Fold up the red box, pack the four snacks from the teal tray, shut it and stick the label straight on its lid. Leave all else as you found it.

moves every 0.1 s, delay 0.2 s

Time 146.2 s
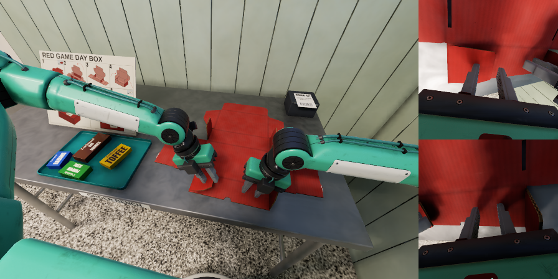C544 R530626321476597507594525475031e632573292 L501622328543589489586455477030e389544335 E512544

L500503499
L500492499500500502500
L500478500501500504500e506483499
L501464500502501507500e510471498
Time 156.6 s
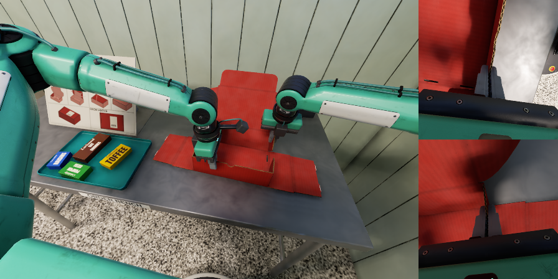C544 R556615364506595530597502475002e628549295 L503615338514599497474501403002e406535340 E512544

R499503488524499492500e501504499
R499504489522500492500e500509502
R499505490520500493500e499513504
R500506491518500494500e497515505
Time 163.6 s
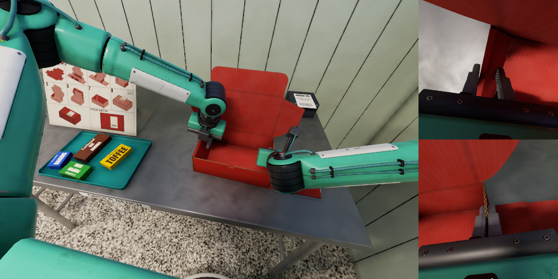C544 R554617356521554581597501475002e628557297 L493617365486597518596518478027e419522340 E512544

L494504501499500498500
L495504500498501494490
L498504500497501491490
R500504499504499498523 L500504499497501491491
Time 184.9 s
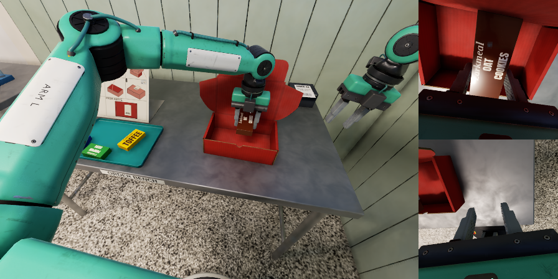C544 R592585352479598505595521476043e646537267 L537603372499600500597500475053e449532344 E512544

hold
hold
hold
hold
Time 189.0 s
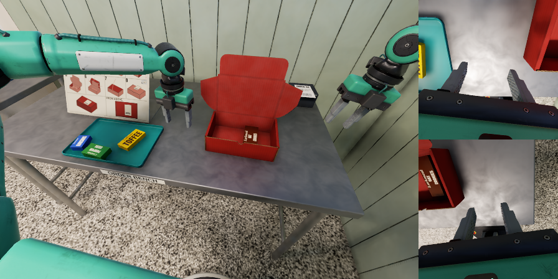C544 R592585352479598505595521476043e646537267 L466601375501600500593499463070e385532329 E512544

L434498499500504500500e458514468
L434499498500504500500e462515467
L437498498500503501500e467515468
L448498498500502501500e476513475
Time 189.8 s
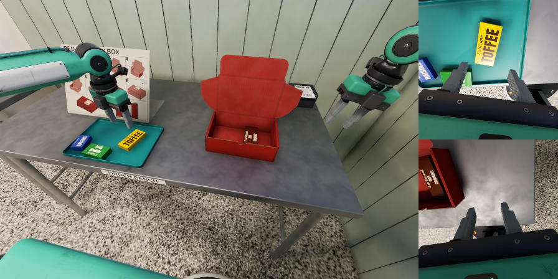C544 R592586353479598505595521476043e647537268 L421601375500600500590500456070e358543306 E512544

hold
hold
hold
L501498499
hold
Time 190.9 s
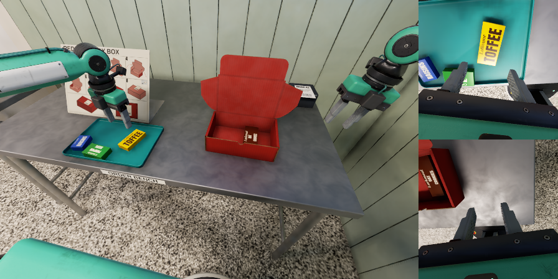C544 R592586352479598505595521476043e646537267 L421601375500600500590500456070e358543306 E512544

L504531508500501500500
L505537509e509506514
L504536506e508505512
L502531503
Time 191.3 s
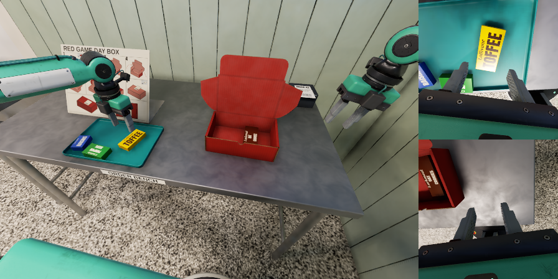C544 R592586352479598505595521476043e646537267 L422611377500600500589500455067e360545310 E512544

L500526500
L500521499500500500497
L500511499
L500503499500500500497
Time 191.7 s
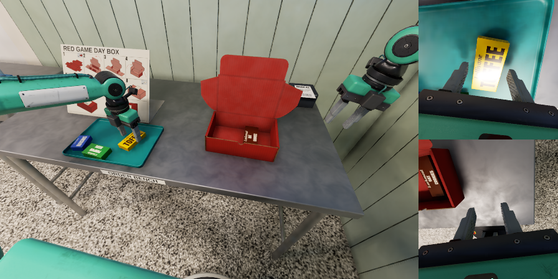C544 R592586352479598505595521476043e646537267 L423624379500600500589500455067e361548312 E512544

hold
L500499499500500500497
hold
L500499499500500500497
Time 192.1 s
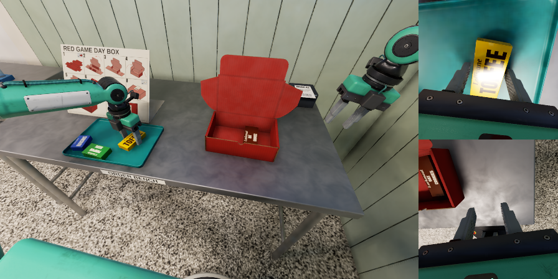C544 R592586352479598505595521476043e646537267 L423626379500600500589500455058e361549312 E512544

hold
L500499499501500500497
hold
L501498499500500500497
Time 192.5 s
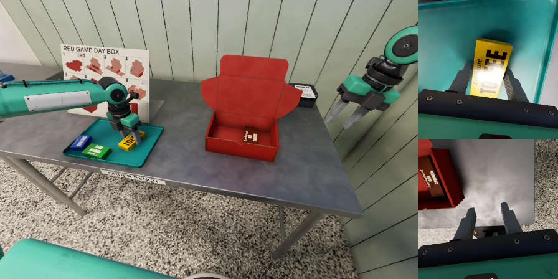C544 R592586352479598505595521476043e646537267 L423626379500600500589500455052e361549312 E512544

hold
L500499499500500500497
L500499499
hold
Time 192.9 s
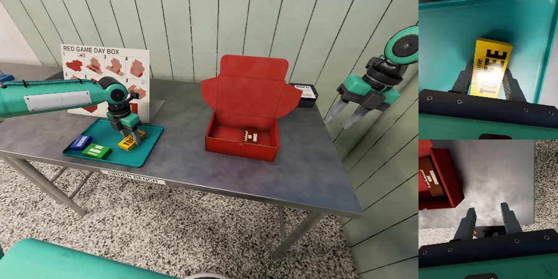C544 R592586352479598505595521476043e646537267 L423626379500600500589500455049e361549312 E512544

L500498499
L500495499
L500485499
L501474499
L503461500e501487498
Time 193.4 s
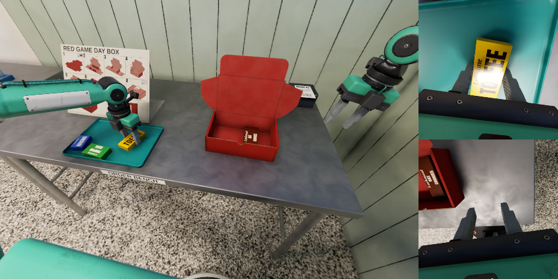C544 R592586352479598505595521476043e646537267 L423625379500600500589500455049e361548312 E512544

L508456499e504483500
L526461497500498500500e512482509
L544473494500497500500e522483520
L556483494500496500500e530482527
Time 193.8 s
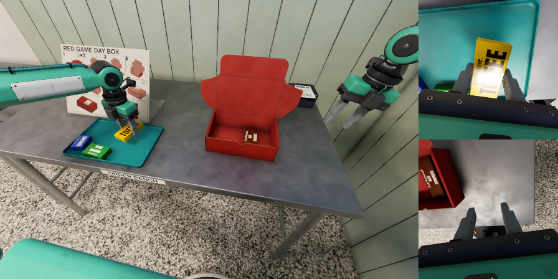C544 R592585352479598505595521476043e646537267 L426609379500600500590500455049e363542312 E512544

L560490494500496500500e534484529
L561493494500496500500e538486530
L561494495500496500500e542487530
L561495498500496499500e545489529
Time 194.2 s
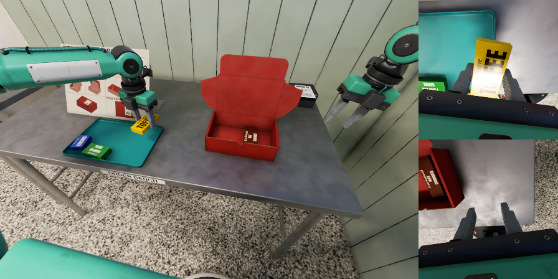C544 R592585352479598505595521476043e646537267 L449603376500600500592500461049e376535323 E512544

L561496500500496499500e548491528
L561498502500496500500e551492526
L561500503501496500500e554496525
L561501505501496499500e555499522
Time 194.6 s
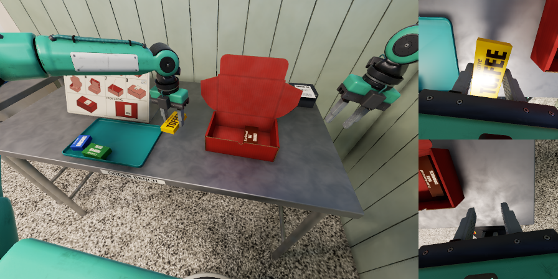C544 R592585352479598505595521476043e646537267 L475601376500600500594500466049e396531335 E512544

L560500505500496499500e556501519
L559501505500496500500e558503516
L557502505501496500500e556504512
L547502504501497499500e546505508
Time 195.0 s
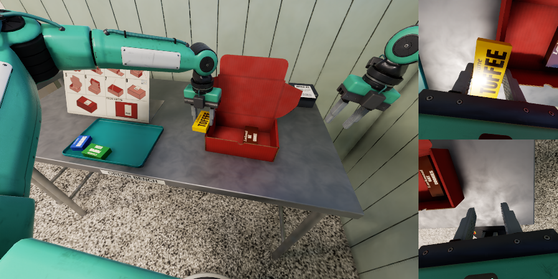C544 R592586352479598505595521476043e646537267 L501602378500600500596500472049e419530342 E512544

L532501503501498499500
L515500501
L504499500
hold
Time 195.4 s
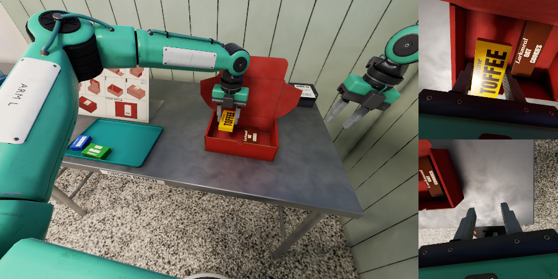C544 R592586352479598505595521476043e646537267 L518603379500600500597500476049e433531344 E512544

hold
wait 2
L497499499
L497499500
hold
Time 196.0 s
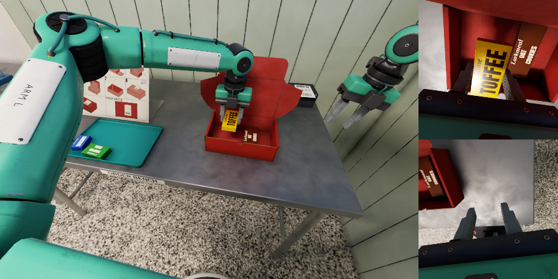C544 R592585352479598505595521476043e646537267 L519603379500600500597500476049e433531344 E512544

hold
hold
L499508499
L499518500
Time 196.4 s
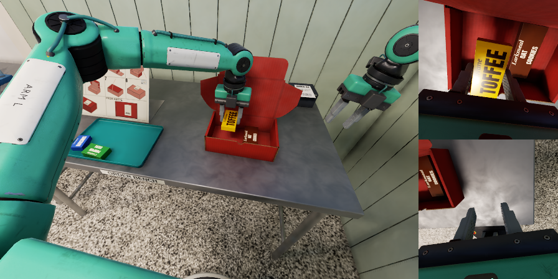C544 R592585352479598505595521476043e646537267 L519603379500600500597500476049e433531344 E512544

L499529502500499500500
L499535503e507519506
L499537502e507519505
L500532501e506517504
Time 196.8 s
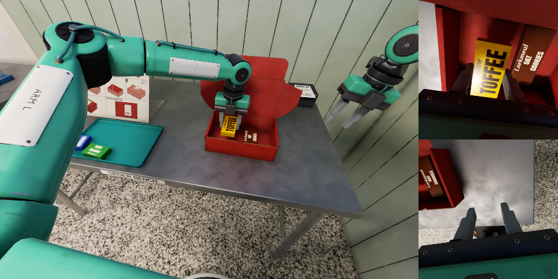C544 R592586352479598505595521476043e646537267 L519615380500600500597500477049e435537346 E512544

L500524500
L499516499500500500516
L498508499
hold
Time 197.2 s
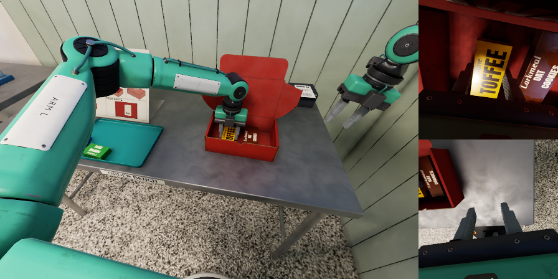C544 R592585352479598505595521476043e646537267 L519626381500600500597500477050e436543348 E512544

hold
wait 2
L499496500
L499486500
L499472499
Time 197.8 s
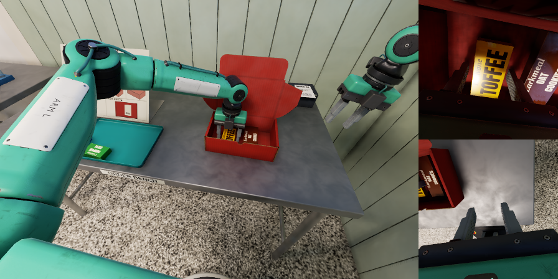C544 R592586352479598505595521476043e646537267 L519626381500600500597500477065e436543348 E512544

L499455499500499500500e497480495
L494446499500498500500e493472492
L476455495500492500500
L455472491500485500500
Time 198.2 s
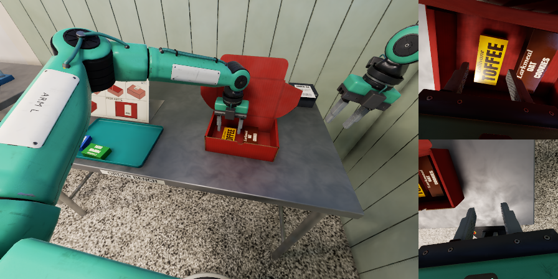C544 R592585352479598505595521476043e646537267 L518610381500600500598500478065e434535345 E512544

L441487490500480500500
L436494489500478500500e445491485
L436497488500477500500e445492481
L437496488500478500500e446496478
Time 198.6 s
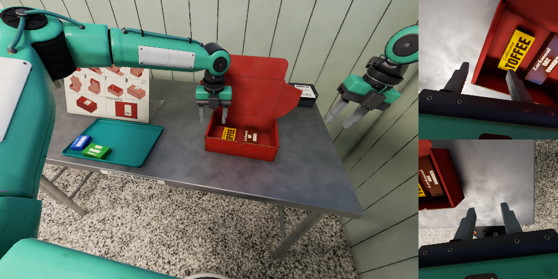C544 R592586352479598505595521476043e646537267 L493602377500600501600500508065e413528340 E512544

L437497488499478500500e447500476
L437498488499478500500e449502474
L437498488500478501500e451504471
L437499488500478501500e452509469
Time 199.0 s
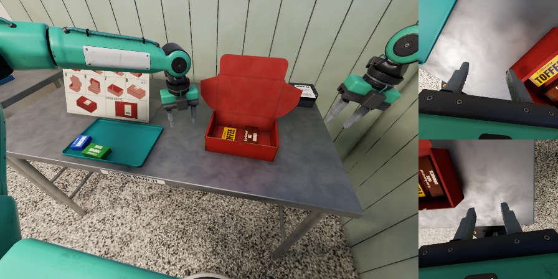C544 R592585352479598505595521476043e646537267 L470602373501600500593499536065e389527329 E512544

L438498488499478500500e452516467
L437498489500478500500e453524466
L437498489500478501500
L437498489500478501500
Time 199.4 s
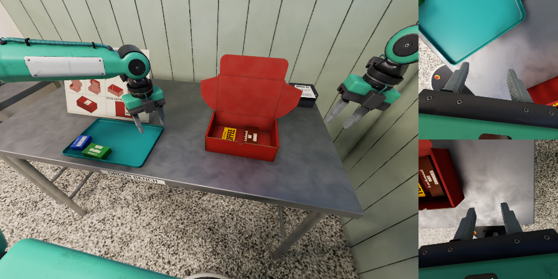C544 R592585352479598505595521476043e646537267 L444601369501600500577499564065e368534315 E512544

L438498488500478501500
L438498488500478501500e468531460
L438497488500478501500
L440498489499479501500
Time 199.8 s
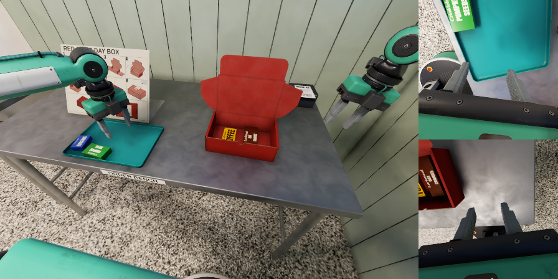C544 R592586352479598505595521476043e646537267 L417601364500600501553499585065e352546297 E512544

L452497491500483500500
L466498494500488500500
L482498497500494501500
hold
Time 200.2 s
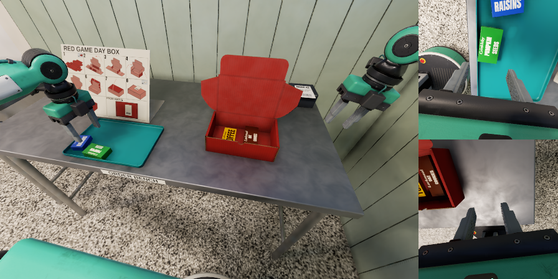C544 R592585353479598505595521476043e647537268 L397600361501600500529500596065e344556284 E512544

hold
hold
hold
hold
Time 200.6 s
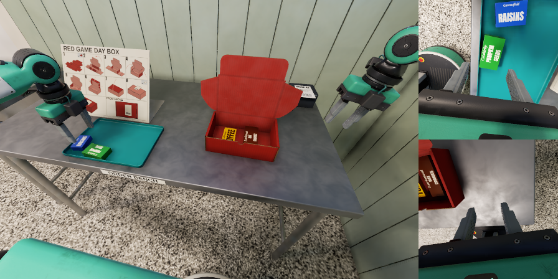C544 R592586353479598505595521476043e646537268 L395600361500600500528500596065e344556283 E512544

L501499498
L502498498
hold
hold
hold
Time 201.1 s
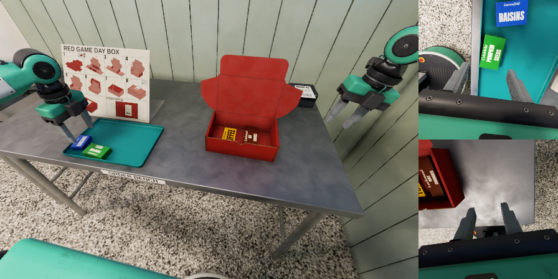C544 R592586353479598505595521476043e646537268 L395600360500600500528500596065e344556283 E512544

L500508500
L500519502
L501530503500501500500
L501535503
L500535502500501500500
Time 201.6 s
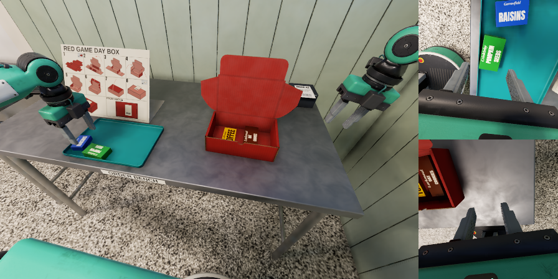C544 R592586353479598505595521476043e646537268 L395606361500600500528500596065e344557284 E512544

L500530500
L500524499
L500519499501500500497
L500511499
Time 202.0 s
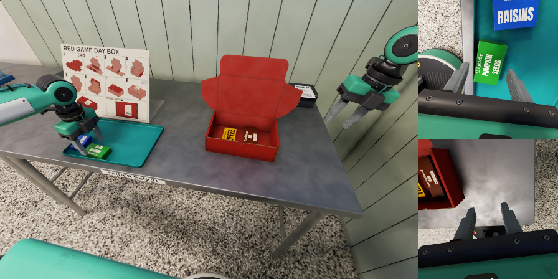C544 R592586353479598505595521476043e646537268 L396620362500600499529501596065e345558285 E512544

L501503499500500500497
L501499499
L500499499500500500497
L500499499
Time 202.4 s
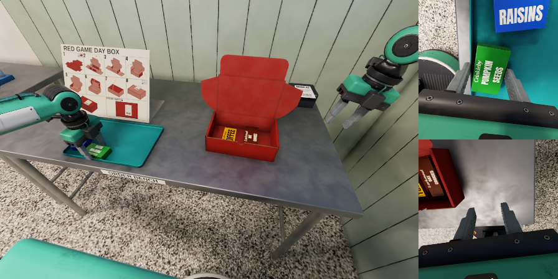C544 R592586353479598505595521476043e646537268 L396624362500600500529500596059e345559285 E512544

L500499499500500500497
hold
L500498499500500500497
hold
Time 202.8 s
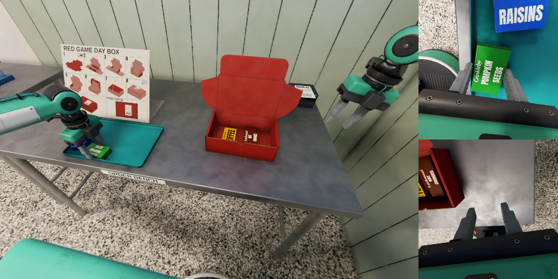C544 R592586353479598505595521476043e646537268 L395624362500600500529500596053e345559285 E512544

L501499499500500500497
L501499499
hold
hold
L500498499
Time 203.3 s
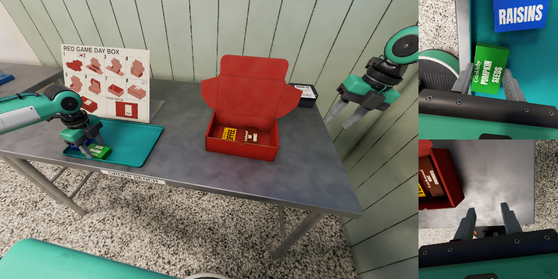C544 R592586353479598505595521476043e646537268 L396624362500600500529500596049e345559285 E512544

L500495499
L500484499
L501472499
L505459500501501500500
L513454501500503500500
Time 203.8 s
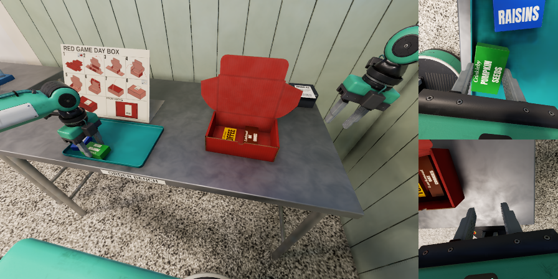C544 R592586353479598505595521476043e646537268 L396618362500600500530500596049e344558284 E512544

L532464503500509500500
L550479505500515500500e518476535
L561490505500519500500e523472540
L565493506500519500500
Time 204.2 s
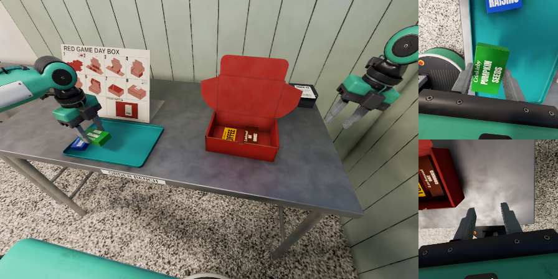C544 R592585353480598505595521476043e647537268 L408604364500600500541500591049e348552292 E512544

L565496505500519500500
L565496505500519500500
L565497506500520499500e539481543
L565498506500520499500e543482542
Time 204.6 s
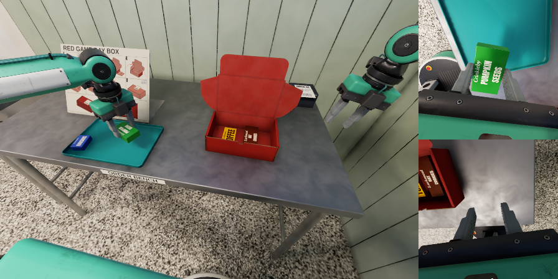C544 R592585352479598505595521476043e646537267 L435602366499600500565501576049e361542310 E512544

L565498506500519499500e548485541
L565499505500519499500e549489538
L564499506501519499500e552492535
L564499506501519499500e555495533
